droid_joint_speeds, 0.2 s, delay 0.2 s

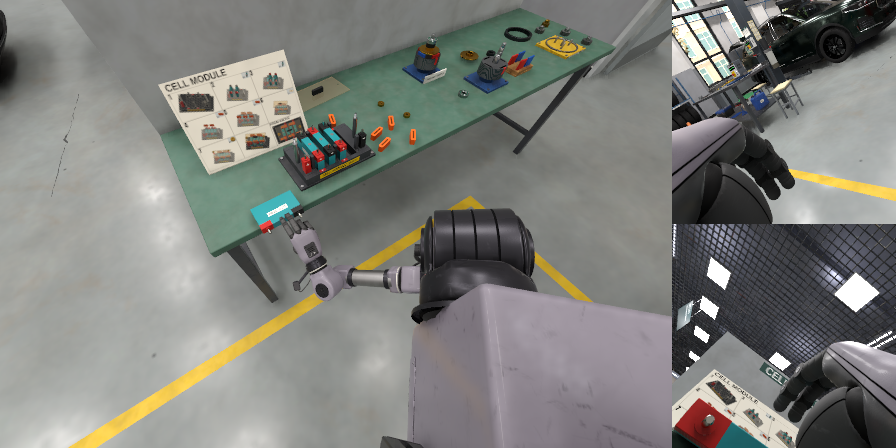R joints -19 15 80 -122 -68 139, 398 -432 831, 68 -71 -21, 15 -15 98, 43, tips 15 18 124, 23 76 125, 5 76 125, -11 40 66, -27 38 60. L joints -57 8 135 -1 -23 18, 229 276 777, 30 -14 -94, -95 -10 -29, 42, tips 15 -18 124, 23 -75 125, 5 -75 125, -13 -76 122, -34 -76 109. Torso joints 409. Base. Camera 173 -66 1507, 10 -51 -86, -98 -19 0

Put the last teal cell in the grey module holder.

[0.20, -0.03, -0.47, -0.26, -0.42, 0.27, 0.55, 0.000, 0.000, 0.000, 0.000, 0.000, 0.000, 0.000, 0.000, 0.000, 0.000, 0.000, 0.000, 0.000, 0.000, 0.000, 0.00, 0.00, 0.00, 0.00, 0.00, 0.01, 0.56, 0.000, 0.000, 0.000, 0.000, 0.000, 0.000, 0.000, 0.000, 0.000, 0.000, 0.000, 0.000, 0.000, 0.000, 0.000, 0.000, 0.000, 0.000, 0.00]
